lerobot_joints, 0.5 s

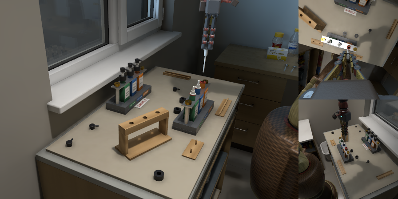R joints -20 -10 18 103 0 69 -22, 441 154 325, 0 0 -100, 67 -74 0, 11. Torso joints 167. Base. Camera -242 1075 655, 66 -59 -47, -66 -75 3
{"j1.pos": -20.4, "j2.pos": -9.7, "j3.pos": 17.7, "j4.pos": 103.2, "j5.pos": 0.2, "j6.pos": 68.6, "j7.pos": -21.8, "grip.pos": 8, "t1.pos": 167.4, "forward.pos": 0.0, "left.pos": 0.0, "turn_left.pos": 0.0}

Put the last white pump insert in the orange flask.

{"j1.pos": -20.1, "j2.pos": -9.6, "j3.pos": 19.2, "j4.pos": 104.8, "j5.pos": -0.4, "j6.pos": 65.4, "j7.pos": -21.9, "grip.pos": 5, "t1.pos": 167.4, "forward.pos": 0.0, "left.pos": 0.0, "turn_left.pos": 0.0}
